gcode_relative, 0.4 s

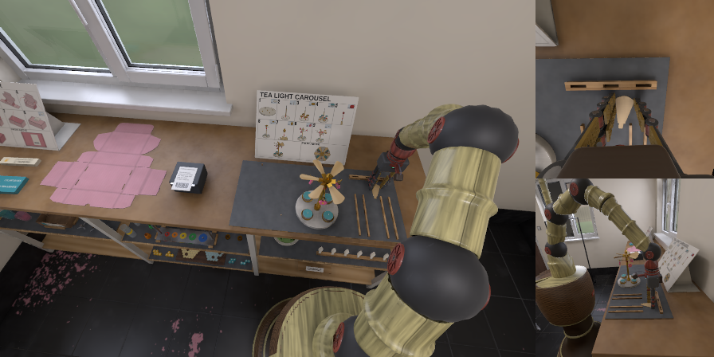R 608 -262 29, 0 0 -100, -6 -100 0, 36. Base. Camera 50 190 865, 57 1 -82, 2 -100 0

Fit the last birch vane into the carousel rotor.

G91 G1 X-15.3 Y15.6 Z59.2 A-1.0 B-3.5 C-8.9 S0.0
